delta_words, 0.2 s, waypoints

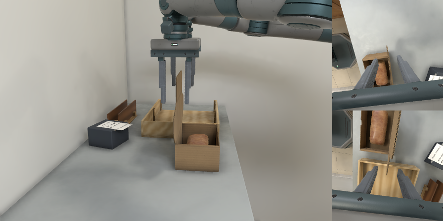R 62 179 1086, 0 100 0, -99 0 14, 57. L 24 178 801, 0 100 0, -99 0 13, 55. Base. Camera 415, 0 26 97, 100 1 0

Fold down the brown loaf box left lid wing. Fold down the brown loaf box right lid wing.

R left 1 down 38 away 1 L left 1 down 38 away 2 B500500500
